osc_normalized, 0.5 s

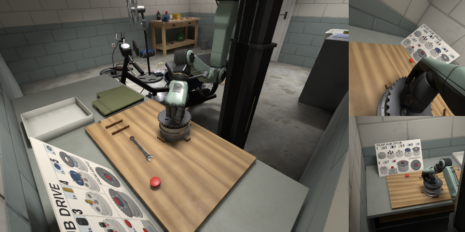R 442 274 109, 3 4 -100, 62 78 5, 0, tips 22 41 129, 24 68 131, 8 52 86, -13 49 77. Base. Camera 668 815 534, -29 -77 -56, -93 36 -2

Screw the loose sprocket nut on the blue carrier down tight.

[-0.002, -0.007, 0.002, 0.005, 0.006, -0.424, 1.00, 0.005, 0.027, -0.016, 0.004, -0.024, -0.016, 0.000, 0.002, -0.040, 0.000, 0.001, -0.029, 0.000, 0.000, 0.000]
